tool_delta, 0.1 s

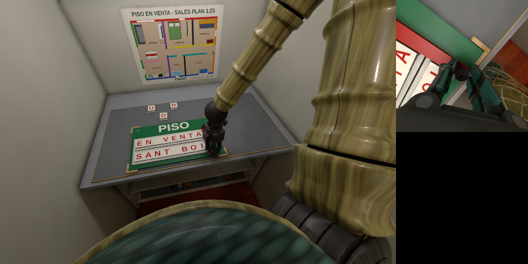R 69 598 430, 2 100 0, 50 -1 -86, 33. Head -25 48. Camera 650, 0 74 67, 100 0 0

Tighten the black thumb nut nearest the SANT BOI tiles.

R499500500501500458486
